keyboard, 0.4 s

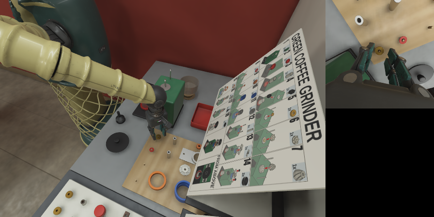R -36 671 448, 0 100 0, -91 0 -41, 39. Camera 1491, -1 75 66, 100 2 0

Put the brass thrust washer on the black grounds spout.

> f22
